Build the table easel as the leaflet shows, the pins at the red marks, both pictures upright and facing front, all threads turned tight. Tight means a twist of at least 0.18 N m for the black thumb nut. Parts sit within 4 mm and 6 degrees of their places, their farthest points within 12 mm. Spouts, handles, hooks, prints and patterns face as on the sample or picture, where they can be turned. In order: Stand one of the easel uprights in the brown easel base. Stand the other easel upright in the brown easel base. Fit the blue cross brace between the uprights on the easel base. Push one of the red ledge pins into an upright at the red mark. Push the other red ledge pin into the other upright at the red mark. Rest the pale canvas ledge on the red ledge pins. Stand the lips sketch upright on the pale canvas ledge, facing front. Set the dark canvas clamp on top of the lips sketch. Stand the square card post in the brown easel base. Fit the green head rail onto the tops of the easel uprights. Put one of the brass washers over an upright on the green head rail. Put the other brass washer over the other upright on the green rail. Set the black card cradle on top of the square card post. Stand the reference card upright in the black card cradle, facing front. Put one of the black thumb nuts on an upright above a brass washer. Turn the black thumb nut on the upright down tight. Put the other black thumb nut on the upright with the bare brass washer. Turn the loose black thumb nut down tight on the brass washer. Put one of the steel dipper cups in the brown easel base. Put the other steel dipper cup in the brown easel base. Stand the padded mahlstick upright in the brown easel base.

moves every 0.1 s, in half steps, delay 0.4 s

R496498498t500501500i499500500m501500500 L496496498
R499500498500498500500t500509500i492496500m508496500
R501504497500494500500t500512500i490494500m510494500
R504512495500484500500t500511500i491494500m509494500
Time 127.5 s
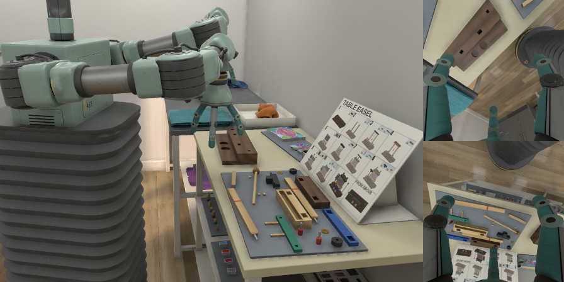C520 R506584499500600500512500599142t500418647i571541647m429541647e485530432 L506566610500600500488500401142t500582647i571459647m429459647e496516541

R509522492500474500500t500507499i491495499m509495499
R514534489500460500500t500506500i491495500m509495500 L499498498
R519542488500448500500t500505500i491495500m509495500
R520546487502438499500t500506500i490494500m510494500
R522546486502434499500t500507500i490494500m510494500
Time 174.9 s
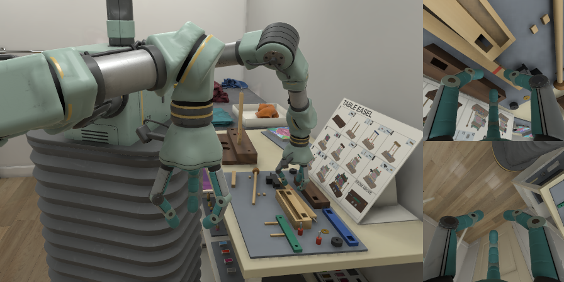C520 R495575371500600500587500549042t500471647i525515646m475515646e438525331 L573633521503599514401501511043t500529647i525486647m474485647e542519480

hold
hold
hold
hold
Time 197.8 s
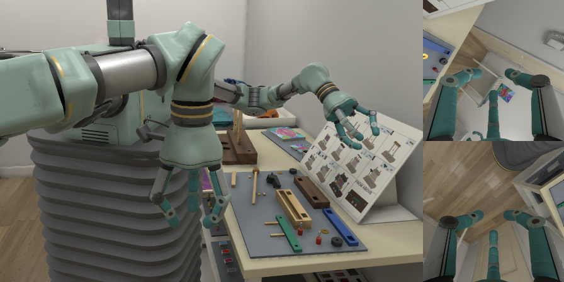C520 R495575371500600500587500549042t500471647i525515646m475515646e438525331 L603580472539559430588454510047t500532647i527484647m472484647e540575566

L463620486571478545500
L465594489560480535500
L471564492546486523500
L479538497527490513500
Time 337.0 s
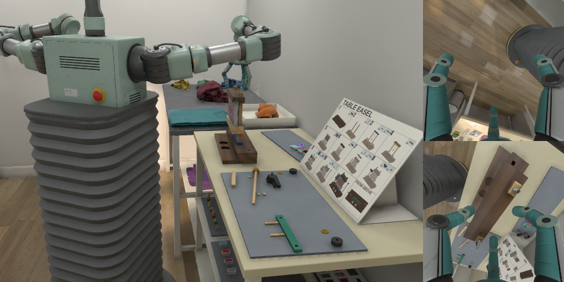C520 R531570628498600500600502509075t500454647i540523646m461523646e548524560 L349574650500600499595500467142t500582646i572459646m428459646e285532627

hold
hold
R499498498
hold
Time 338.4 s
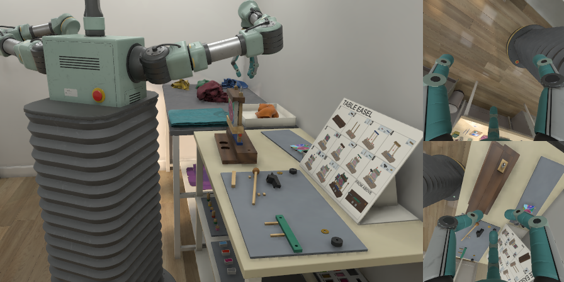C520 R540559620500600502600500503042t500472646i526515647m475515646e548519550 L349574650500600499595500467142t500582646i572459646m428459646e285532627

R496622396501510497500t500494503i506504504m494503504
R482624400500506500500i511506506m489506506
R468624402498504501500
R459622403497500502500t500499500
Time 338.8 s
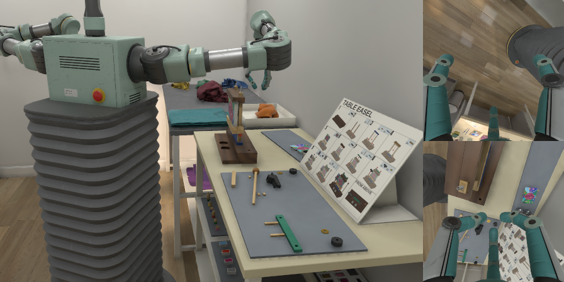C520 R552570601505600507599496491019t500481644i515509643m485509643e551530529 L349574650500600499595500467142t500582646i572459646m428459646e285532627

R448616403495498503500
R439612401496496505500
R430604400494496506500e462528418
R422596400494494506500e460528421
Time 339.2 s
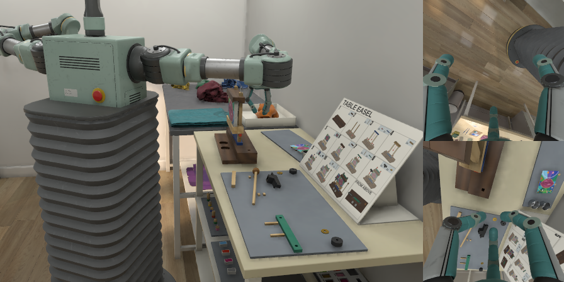C520 R550590585506600506599495486031t500476647i520512647m480511647e548540511 L349574650500600499595500467142t500582646i572459646m428459646e285532627

R422582407494494506500
R429564417494494506500
R441546433496494505500
R457528451
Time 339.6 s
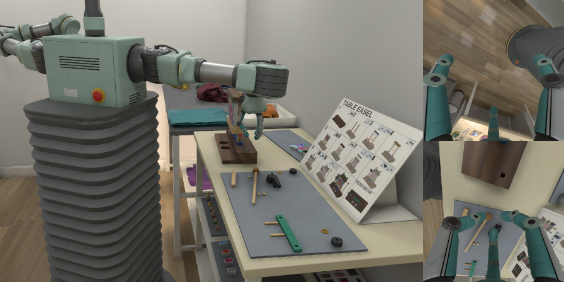C520 R541609569504600504599496487032t500476646i521512647m479512647e542545496 L349574650500600499595500467142t500582646i572459646m428459646e285532627

R472516471e484508479
R486506485498498501500
hold
hold
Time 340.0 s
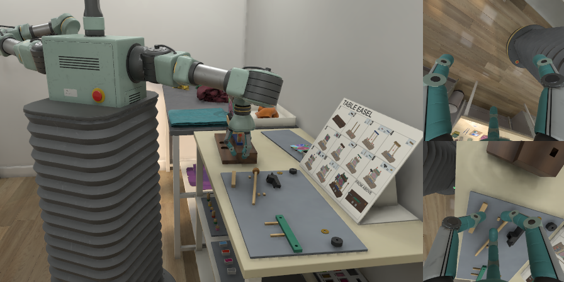C520 R529622555501600501600499491032t500476646i521512647m479512647e536548486 L349574650500600499595500467142t500582646i572459646m428459646e285532628

hold
hold
hold
hold
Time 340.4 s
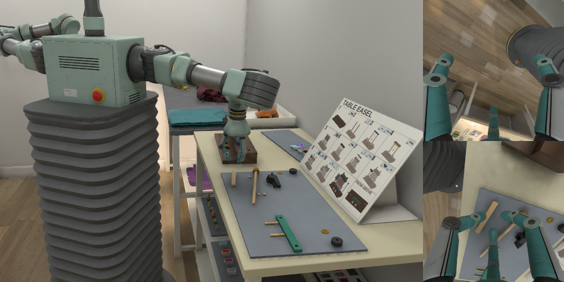C520 R526624551500600500600500492032t500476646i521512647m479512647e534549483 L349574650500600499595500467142t500582646i572459646m428459646e285532628

R501516497 L499498498
R501536497
R501562497
R499572498e524490534
R499566498e526484538
R498550497e524480534
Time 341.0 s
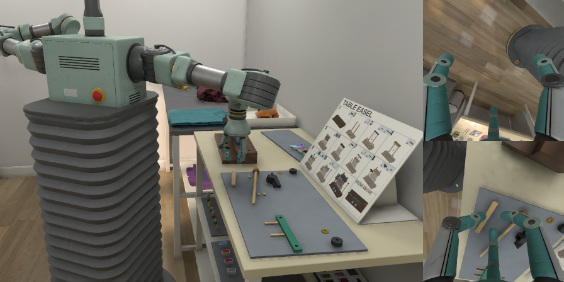C520 R526624551500600500600500492032t500476646i521512647m479512647e534549484 L349574650500600499595500467142t500582646i572459646m428459646e285532628

R498528497
hold
hold
hold
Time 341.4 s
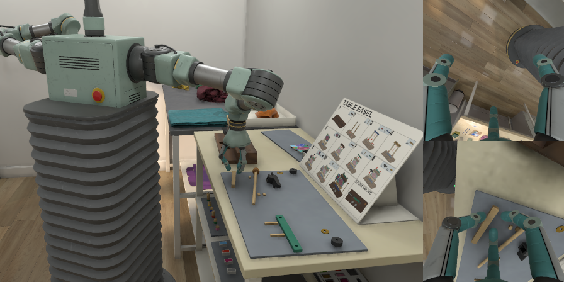C520 R526635551500600500600500492032t500476646i521512647m479512647e537548488 L349574650500600499595500467142t500582646i572459646m428459646e285532628

R499498498
hold
Ri500500499
hold
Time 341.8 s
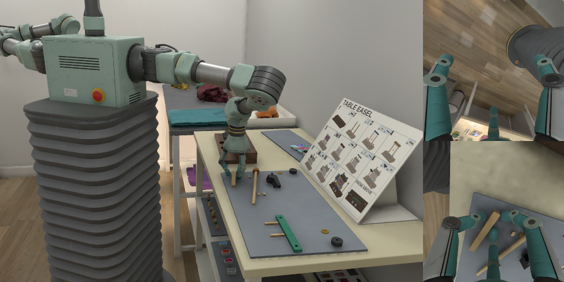C520 R526639551500600500600500493032t500476646i521512647m479512647e539547490 L349574650500600499595500467142t500582646i572459646m428459646e285532628

R498498501
hold
Ri500500501
R500498500
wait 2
Rt500508500i492496500m508496500
Rt500501500i497499499m503499499
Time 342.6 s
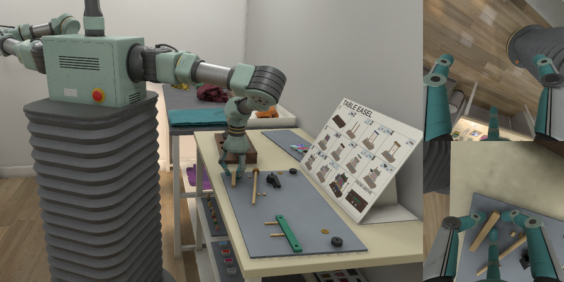C520 R526639552500600500600500493032t500476646i521512647m479512647e539547491 L349574650500600499595500467142t500582646i572459646m428459646e285532628

R499500498500502500500t500507498i490494496m510495496
Rt500512494i483490491m516491491
R499498498t500516493i480489489m519489489
Rt500515493i486491491m513490492
Rt500516493i494491495m506491496
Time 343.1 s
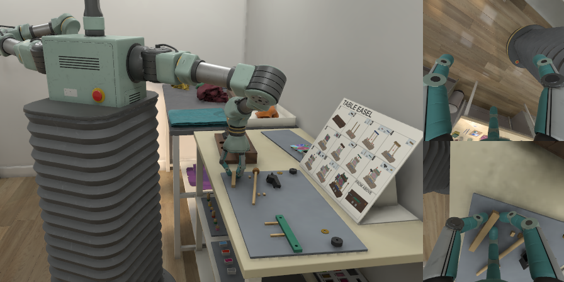C520 R526639552500600500600500493023t500479646i517510646m483510646e539547491 L349574650500600499595500467142t500582646i572459646m428459646e285532628

Rt500514493i491491493m509491494
hold
Rt500514493
hold
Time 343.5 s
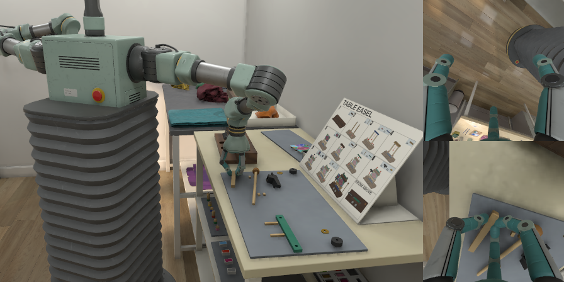C520 R526639552500600500600500492008t500482645i506507642m494507642e539547491 L349574650500600499595500467142t500582646i572459646m428459646e285532628

hold
R499480498
R498458501500496500500e496486490
R486434523501486502500
R471424552499472503500
R450436593499450503500
R436458623498432504500
R427478643499414506500
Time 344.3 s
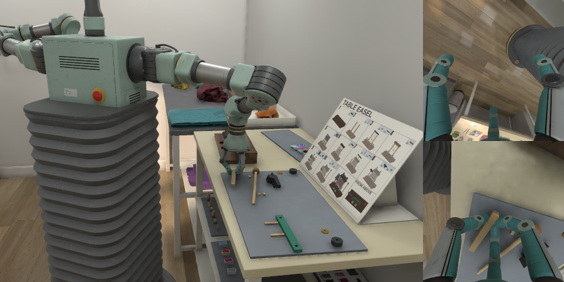C520 R526637552500600500600500492008t500483645i506507642m494507642e538546490 L349574650500600499595500467142t500582646i572459646m428459646e285532628

R423486651500404507500
R423486651501394509500e528488719
R423482651503386508500
R425480650504378510500
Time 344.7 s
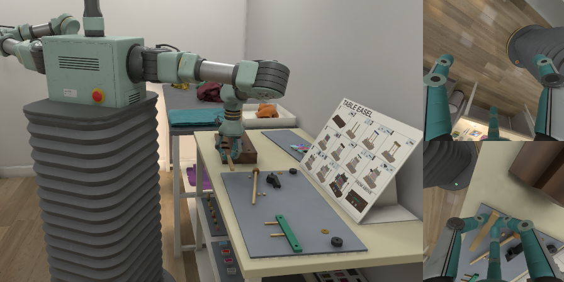C520 R520626564499600500599501514008t500483645i506507642m494507642e545544502 L349574650500600500595500467142t500582646i572459646m428459646e285532628

R426478649505370508500
R432478643506364510500
R438478637509360511500
R446476627511358510500
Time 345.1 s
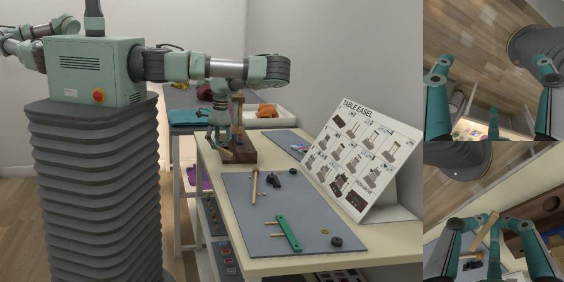C520 R508624589495600497575506566008t500483645i506507642m494507642e552542538 L349574650500600499595500467142t500582646i572459646m428459646e285532628

R453476620511358510500
R460474608510360501500
R466476600510362489500
R473476588508366476500
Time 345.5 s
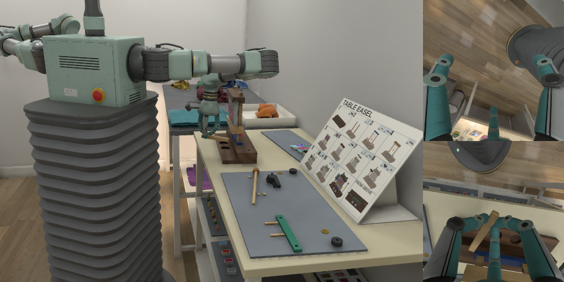C520 R497621613493600495511506599008t500483645i506507642m494507642e547541566 L349574650500600499595500467142t500582646i572459646m428459646e285532627

R478478581505370466500
R485478573499376458500
R490478566492382450500
R497480559486386445500
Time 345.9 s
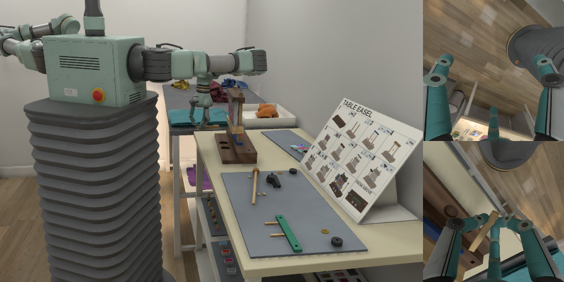C520 R490618632494600495437501578008t500483645i506507642m494507642e539542584 L349574650500600499595500467142t500582646i572459646m428459646e285532627

R504478554480392442500
R509482548470396438500
R516482544464402435500
R523482540455410434500
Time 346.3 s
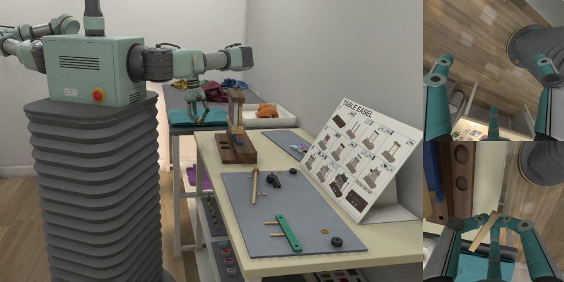C520 R488615645518598499403518518008t500483645i506507642m494507642e528540599 L349574650500600499595500467142t500582646i572459646m428459646e285532627

R530482536451418430500
R539484532444426427500
R546486528438432425500
R557486523432442422500
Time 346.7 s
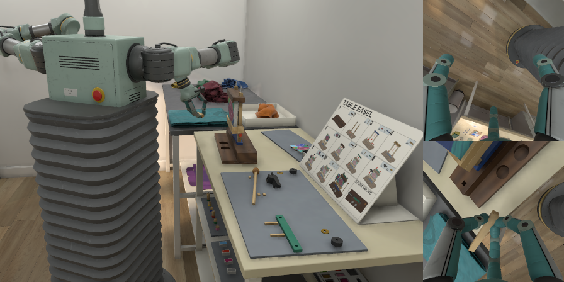C520 R490612654549587505422546458008t500483645i506507642m494507642e515537611 L349574650500600499595500467142t500582646i572459646m428459646e285532627

R567488519429452422500
R582488514428464420500
R596488510431474421500
R606488503449488428500
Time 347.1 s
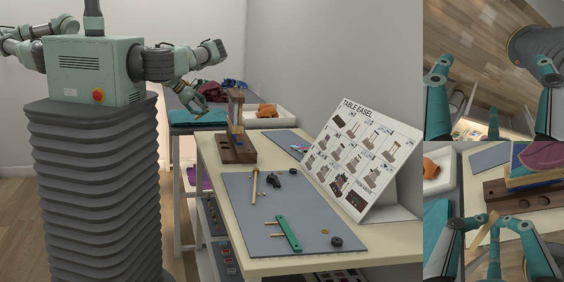C520 R497609660576564509470548417008t500483645i506507642m494507642e503537618 L349574650500600499595500467142t500582646i572459646m428459646e285532627

R605492497473496439500
R587492495494502457500
R562494494502502473500
R535494495503502486500
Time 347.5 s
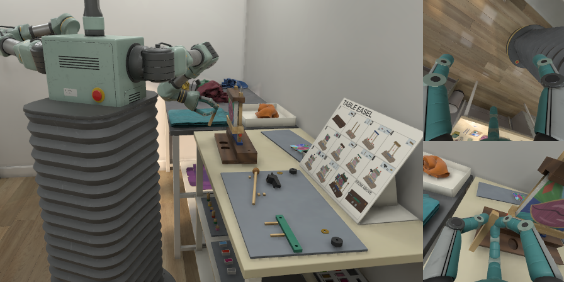C520 R509606663595530510506514401008t500483645i506507642m494507642e495542622 L349574650500600499595500467142t500582646i572459646m428459646e285532627

hold
hold
hold
hold
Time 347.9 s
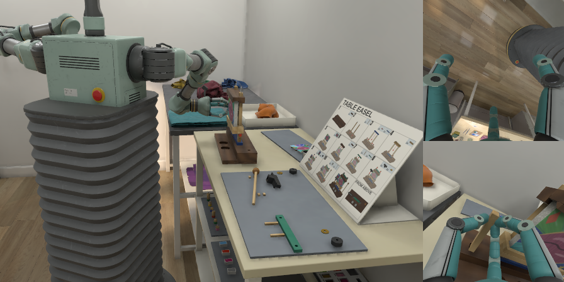C520 R525604663600503509509499400008t500483645i506507642m494507642e494549622 L349574650500600499595500467142t500582646i572459646m428459646e285532627

hold
hold
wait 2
R501498494
hold
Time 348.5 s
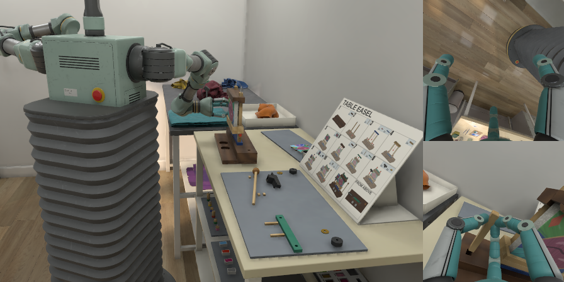C520 R526604663600500508508500400008t500483645i506507642m494507642e495549621 L349574650500600499595500467142t500582646i572459646m428459646e285532627

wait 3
R501502494502496499500e510512494
R500506496502492499500
R501508494
hold
R501500497500498500500
R499498498500498500500
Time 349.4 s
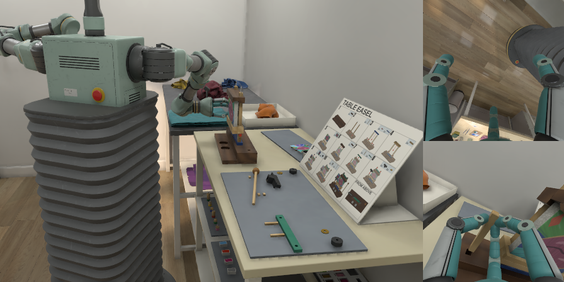C520 R527604662600500509509500400008t500483645i506507642m494507642e495549621 L349574650500600499595500467142t500582646i572459646m428459646e285532627

hold
hold
hold
R498502497
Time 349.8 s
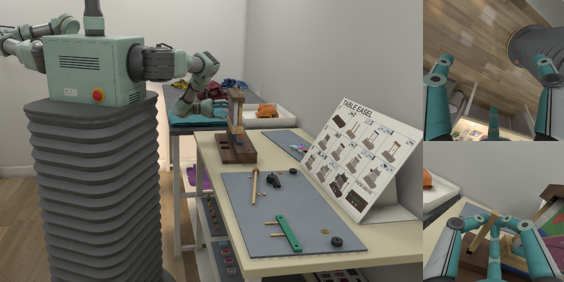C520 R527605662599499512512500401008t500483645i506507642m494507642e497551621 L349574650500600499595500467142t500582646i572459646m428459646e285532627

R495506496
R496508498
R500506496
R502504496
R504504495
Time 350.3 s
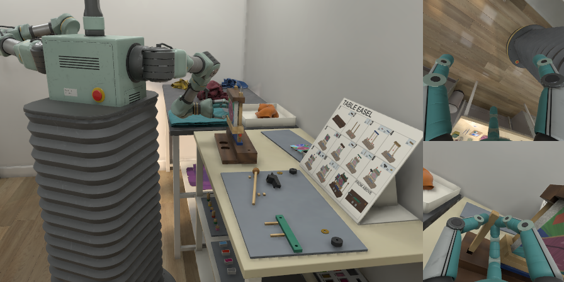C520 R526605662599499513513500401008t500483645i506507642m494507642e497551621 L349574650500600499595500467142t500582646i572459646m428459646e285532627

R504504495
R502504496
R501506497
R501510497
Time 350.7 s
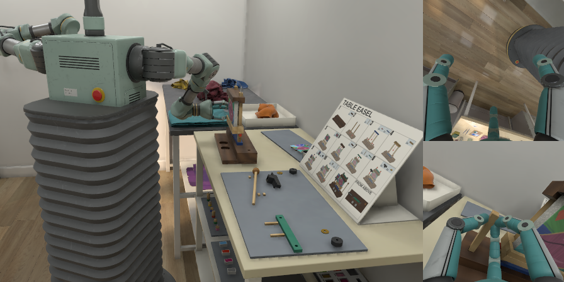C520 R526607662599499513513500401008t500483645i506507642m494507642e496552621 L349574650500600499595500467142t500582646i572459646m428459646e285532627

R500514496
R500516496
R500512496
hold
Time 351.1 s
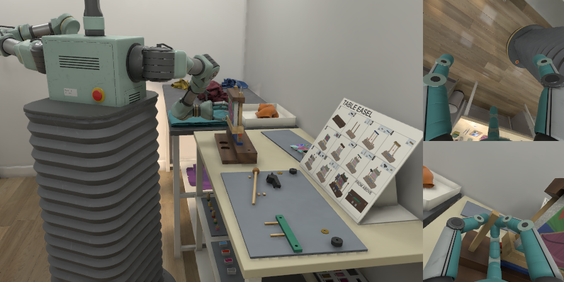C520 R526608662599499513513500401008t500483645i506507642m494507642e496554620 L349574650500600499595500467142t500582646i572459646m428459646e285532627

hold
hold
hold
R501510494
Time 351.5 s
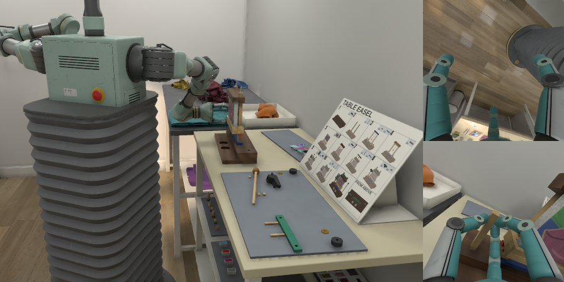C520 R526610663599499513513500401008t500482645i506507642m494507642e496556620 L349574650500600499595500467142t500582646i572459646m428459646e285532627

R502518496
R502528496
R504532495
R503534493
R503536493
